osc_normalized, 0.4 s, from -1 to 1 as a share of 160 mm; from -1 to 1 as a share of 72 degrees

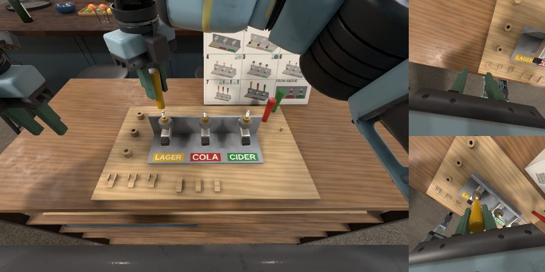R 494 105 221, 0 0 -100, 80 -60 0, 25. L 404 316 191, 0 0 -100, 0 -100 0, 40. Base. Head 0 51. Camera 185 0 437, 63 0 -78, 0 -100 0

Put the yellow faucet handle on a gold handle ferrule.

[0.013, 0.000, -0.017, 0.000, 0.002, 0.000, 1.00, 0.000, 0.000, 0.000, 0.000, 0.000, 0.000, 0.28, 0.000, 0.000, 0.000, 0.000, 0.000]
